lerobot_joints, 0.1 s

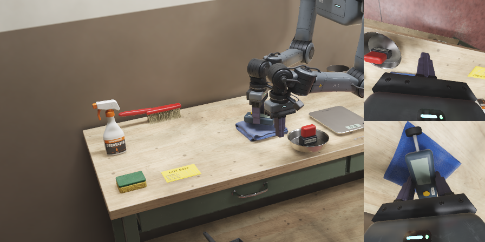R joints 7 -3 -42 93 12 -100 67, 382 27 65, 1 0 -100, 59 80 1, 52. L joints -2 -8 15 114 -21 -112 -76, 396 283 123, -1 0 -100, 99 17 0, 0. Torso joints 629. Camera 920 1591 843, -13 -90 -42, -98 18 -8
{"right_j1.pos": 7.0, "right_j2.pos": -3.4, "right_j3.pos": -42.2, "right_j4.pos": 92.7, "right_j5.pos": 11.6, "right_j6.pos": -99.9, "right_j7.pos": 67.3, "right_grip.pos": 55, "left_j1.pos": -1.7, "left_j2.pos": -8.1, "left_j3.pos": 14.9, "left_j4.pos": 114.1, "left_j5.pos": -20.9, "left_j6.pos": -111.9, "left_j7.pos": -76.1, "left_grip.pos": 0, "t1.pos": 628.7}

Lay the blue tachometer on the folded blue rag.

{"right_j1.pos": 7.1, "right_j2.pos": -3.7, "right_j3.pos": -42.0, "right_j4.pos": 91.6, "right_j5.pos": 11.4, "right_j6.pos": -99.5, "right_j7.pos": 66.9, "right_grip.pos": 49, "left_j1.pos": -1.7, "left_j2.pos": -8.0, "left_j3.pos": 14.9, "left_j4.pos": 114.1, "left_j5.pos": -20.9, "left_j6.pos": -111.9, "left_j7.pos": -76.1, "left_grip.pos": 0, "t1.pos": 628.7}
